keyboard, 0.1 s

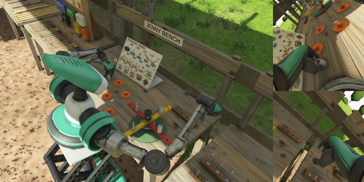R 366 799 683, 1 100 0, 73 0 69, 27, tips 15 18 125, 15 75 125, 6 44 74, -10 40 66, -22 39 60. L -228 1039 1348, 1 100 -1, -79 2 61, 11, tips 15 -27 124, 15 -61 125, 7 -43 73, -10 -40 65, -21 -39 58. Base. Camera 1081, 0 67 74, 100 0 0

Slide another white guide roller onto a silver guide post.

L> r1 x11 thumb 0 -2 0 index 0 2 0 middle 0 0 -1 ring 0 0 -1 little 1 0 -1
